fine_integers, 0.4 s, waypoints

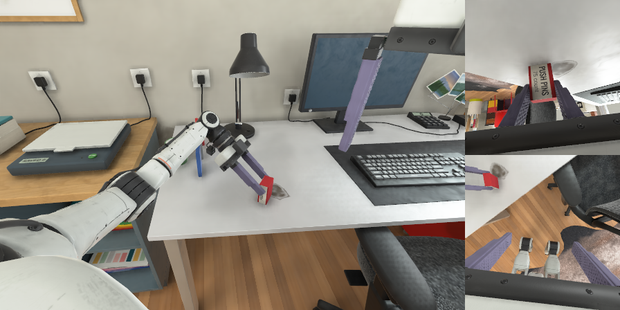R 440 16 347, 0 0 -100, 0 -100 0, 128. L 579 278 55, 13 -75 -64, 98 18 0, 49. Camera 140 55 494, 65 51 -56, 62 -78 0
43979,1564,34733,-31403,-7,-3,12800,57938,27777,5469,15268,18230,-7117,4883

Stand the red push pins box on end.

43979,1557,34725,-31406,-7,-2,12800,57948,27789,5358,15250,18208,-7148,6583
